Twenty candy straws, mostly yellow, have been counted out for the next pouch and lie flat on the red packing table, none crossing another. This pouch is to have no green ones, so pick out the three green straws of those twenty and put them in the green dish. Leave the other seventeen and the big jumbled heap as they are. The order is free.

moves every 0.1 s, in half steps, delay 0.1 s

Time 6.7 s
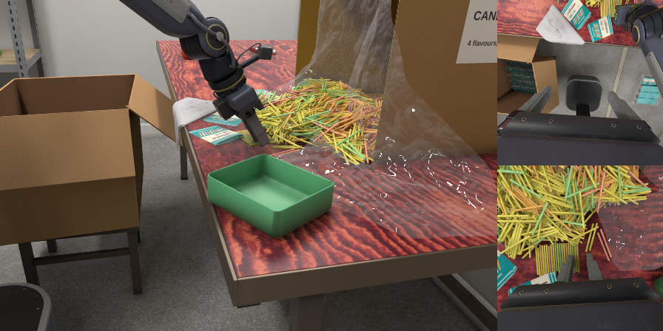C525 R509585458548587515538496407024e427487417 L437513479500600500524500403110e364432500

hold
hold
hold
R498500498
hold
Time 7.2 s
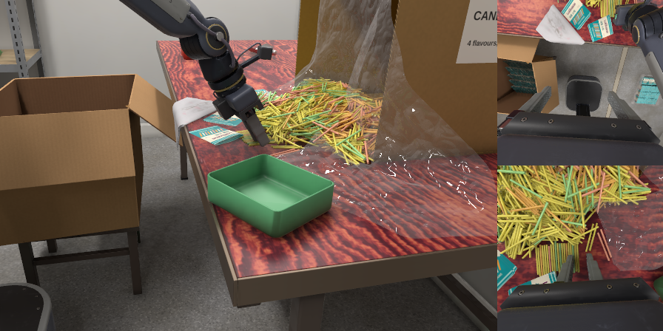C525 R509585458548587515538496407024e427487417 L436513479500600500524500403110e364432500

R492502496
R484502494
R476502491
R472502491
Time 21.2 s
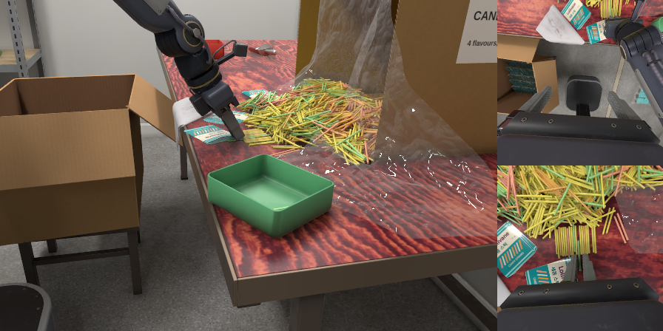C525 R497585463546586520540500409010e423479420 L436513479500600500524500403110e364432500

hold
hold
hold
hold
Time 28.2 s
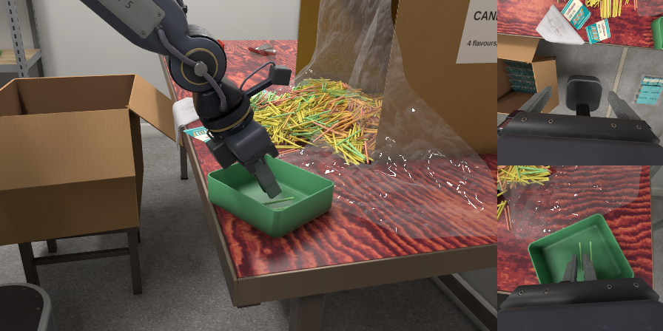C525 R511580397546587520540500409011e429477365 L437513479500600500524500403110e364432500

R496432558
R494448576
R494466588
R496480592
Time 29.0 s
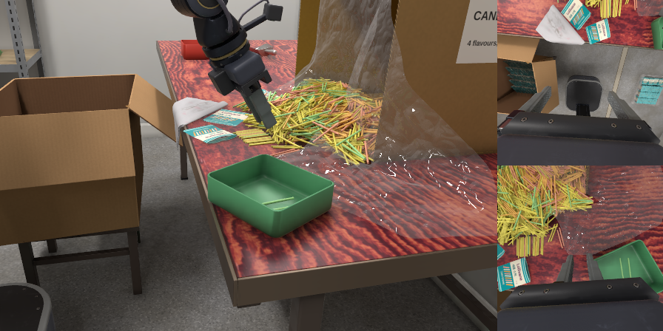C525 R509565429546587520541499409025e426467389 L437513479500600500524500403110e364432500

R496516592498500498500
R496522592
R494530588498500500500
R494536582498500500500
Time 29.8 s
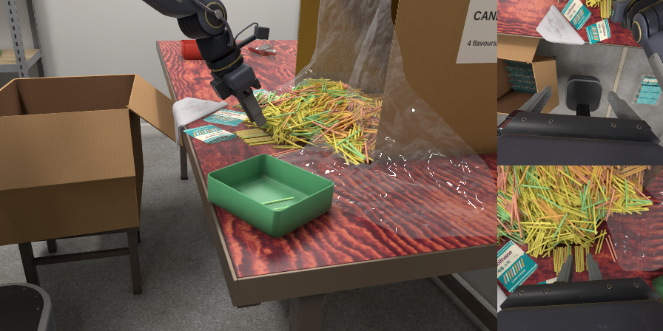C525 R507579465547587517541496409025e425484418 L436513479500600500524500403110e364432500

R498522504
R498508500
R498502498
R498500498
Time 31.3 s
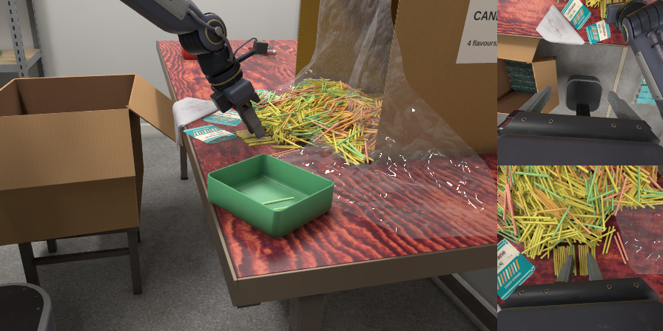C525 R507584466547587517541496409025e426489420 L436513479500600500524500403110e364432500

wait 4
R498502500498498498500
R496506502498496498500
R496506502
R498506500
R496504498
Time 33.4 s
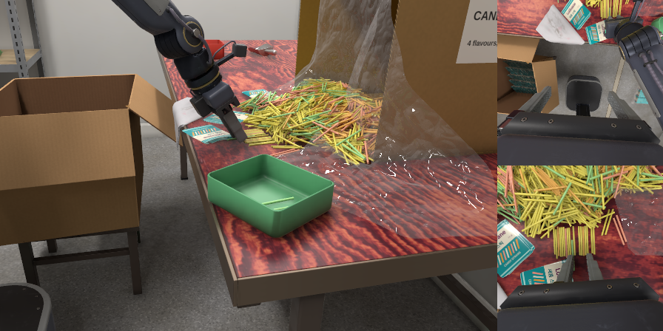C525 R497585462548586518542495409025e422480421 L436513479500600500524500403110e364432500

R492494518504500502500
R492498516
R496500508504500500500
R496500504504500500500
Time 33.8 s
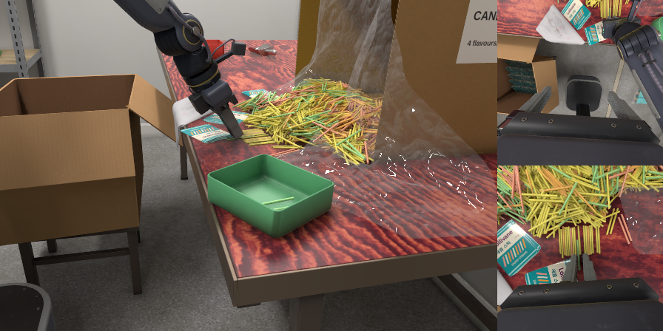C525 R496585465546587519542498409011e422480421 L436513479500600500524500403110e364432500

hold
hold
hold
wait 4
R498502498
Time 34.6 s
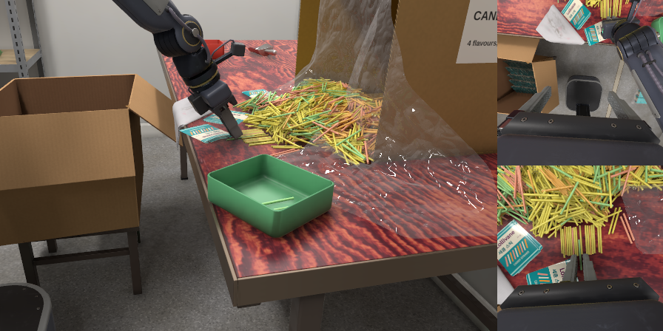C525 R496585466546586520542499409011e423480421 L436513479500600500524500403110e364432500

R498508498502498502500
hold
R500502498500500500500
hold
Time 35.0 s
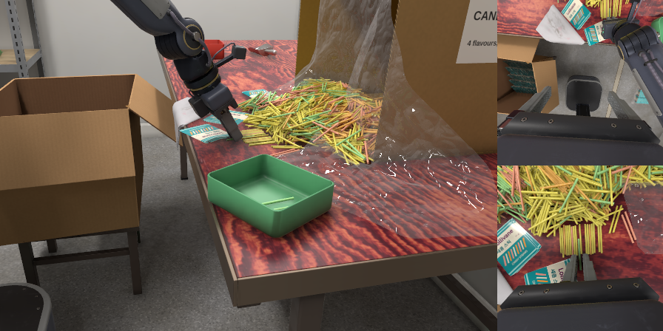C525 R496586465545587521543500410011e424481420 L437513479500600500524500403110e364432500

R498500500500500500497
hold
hold
R498500500500500500497
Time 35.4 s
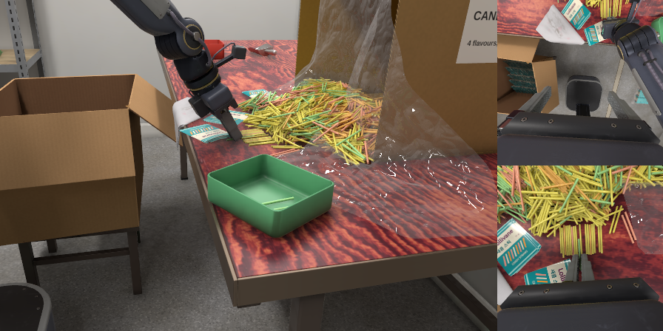C525 R496586465545587521543500410005e423481420 L436513479500600500524500403110e364432500

hold
hold
R498496500
R498492500
R498482498500500500506
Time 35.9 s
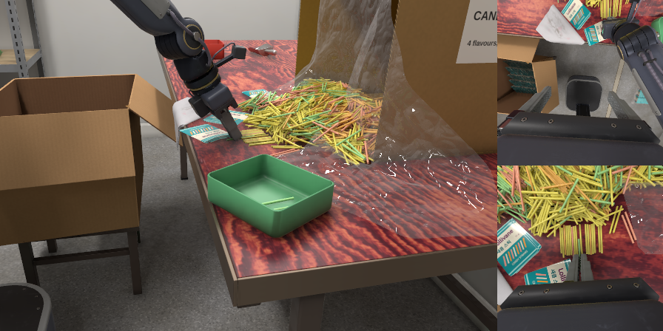C525 R496586465545587521543500410003e423481420 L437513479500600500524500403110e364432500

R498472498
R496470498
R496476498
R498484498
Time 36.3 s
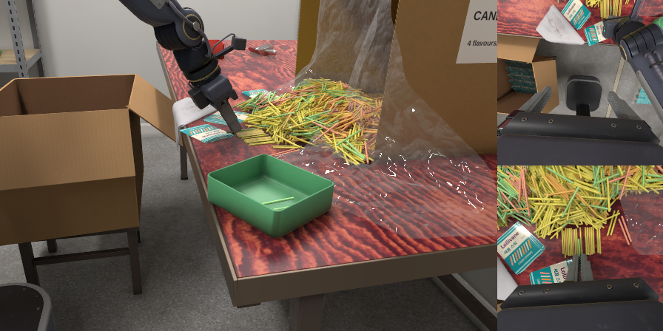C525 R496582465545587521543500410003e423477419 L436513479500600500524500403110e364432500

R498492500
hold
hold
hold
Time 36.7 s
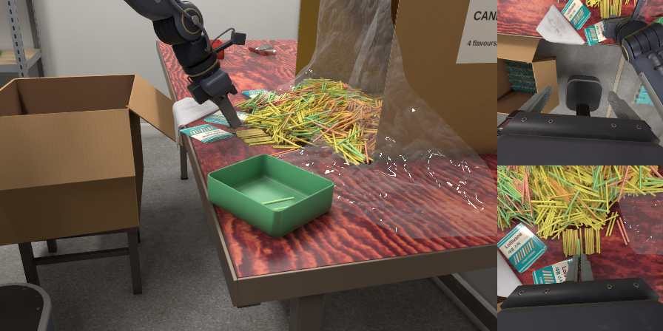C525 R495580465545587521543500410004e422476419 L437513479500600500524500403110e364432500

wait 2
R500480482500500498490
R505460460
R510450434
R512454414
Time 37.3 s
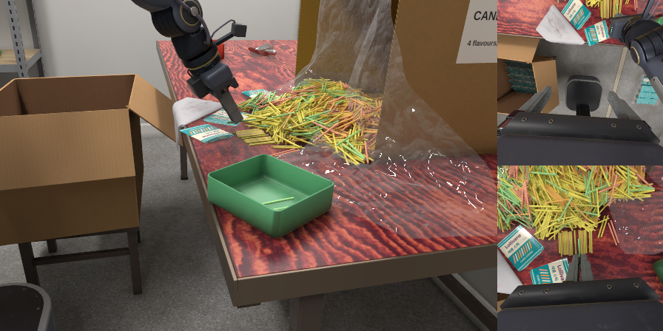C525 R497575460546586521543500410004e422472416 L436513479500600500524500403110e364432500

R517460402
R517470400
R517478398
R515484398
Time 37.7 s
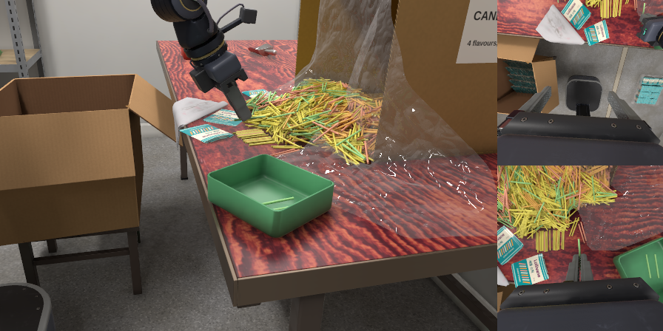C525 R501567439546586521543500410003e423464399 L437513479500600500524500403110e364432500

R517492396
R517502400
R517516402
R514532408
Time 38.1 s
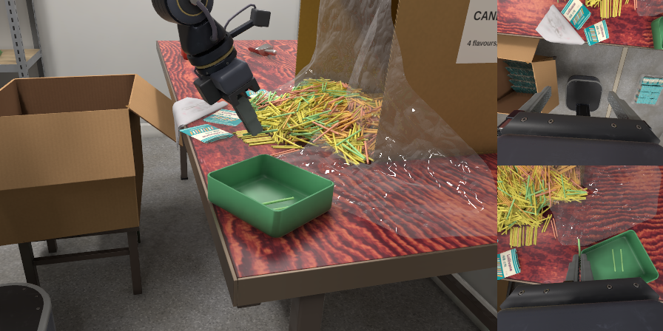C525 R505567416545587521543500410003e425464380 L437513479500600500524500403110e364432500

R512550428
R507562448
R503558472
R500548488
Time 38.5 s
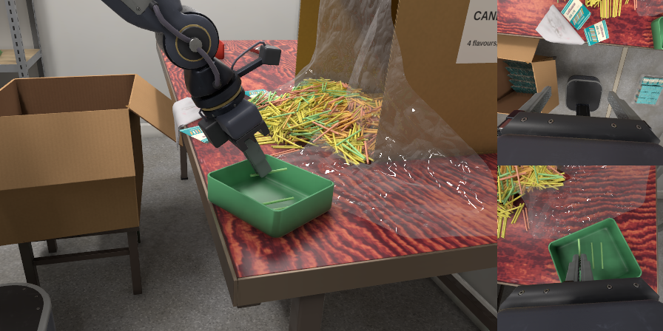C525 R508578402545587521543500410003e427472368 L437513479500600500524500403110e364432500

R500532496
R498518498500500500510
R498506500500500498507
hold
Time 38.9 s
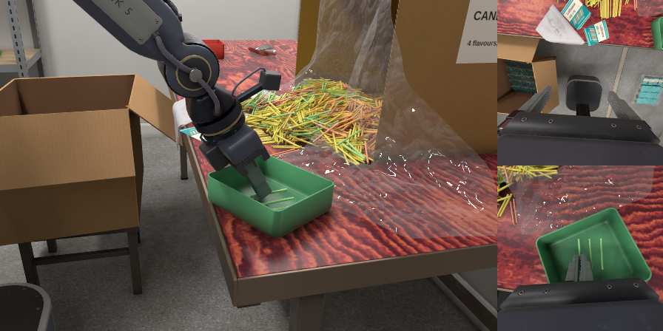C525 R508585401545586521543500410003e430478367 L437513479500600500524500403110e364432500

R498496502500500500500
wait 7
R498498502
hold
hold
hold
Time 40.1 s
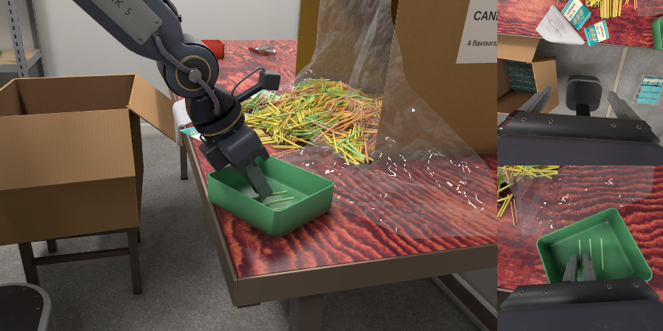C525 R508585401546586521543500410010e430478367 L437513479500600500524500403110e364432500

R498480500
R496460500
R492436500
R488422498500500500540
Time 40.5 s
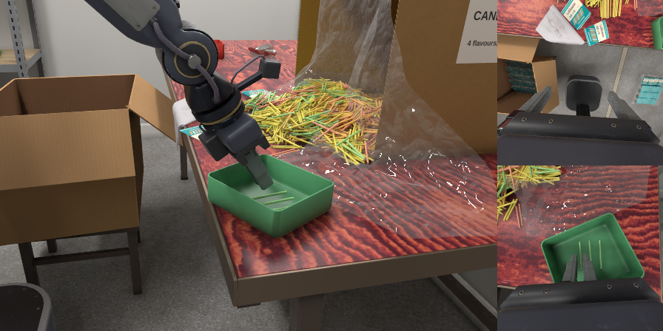C525 R508579401546586521543500410010e429475367 L437513479500600500524500403110e364432500

R482416494500500500540e466446481
R474416489500500500540
R464416485500500500540
R456424483500500500540
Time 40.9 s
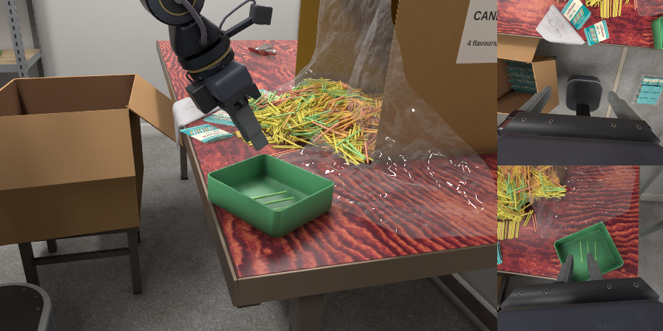C525 R503561399546586521542500409033e421463363 L437513479500600500524500403110e364432500

R454440481500500500540
R456454481500500502540
R466470485500500502540
R474482491500500500529
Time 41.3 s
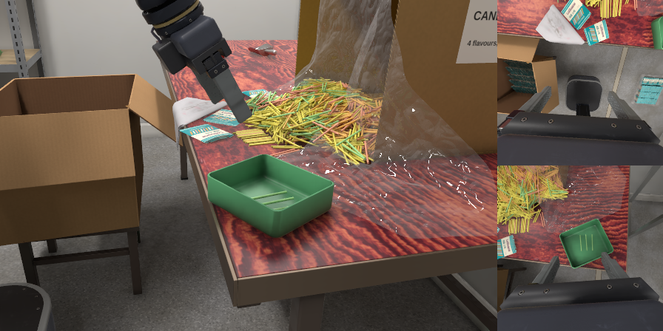C525 R494549395546586521542500409088e411451359 L436513479500600500524500403110e364432500

R484490496
hold
hold
hold
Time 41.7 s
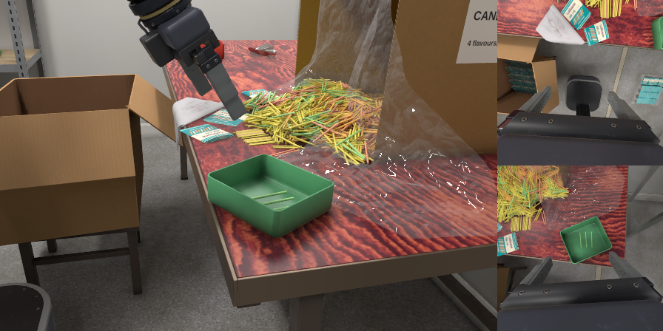C525 R492547394546586521542500409110e407448358 L437513479500600500524500403110e364432500

hold
hold
hold
hold
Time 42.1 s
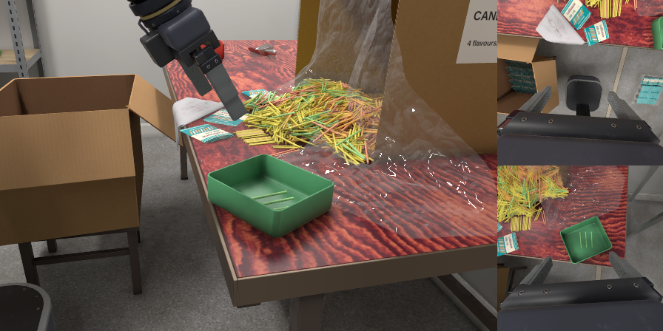C525 R492547394546586521542500409110e407448358 L437513479500600500524500403110e364432500

hold
hold
hold
hold
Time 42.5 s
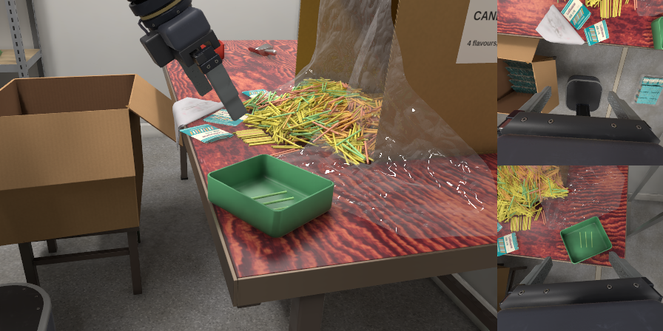C525 R492547394546586521542500409110e407448358 L437513479500600500524500403110e364432500

done
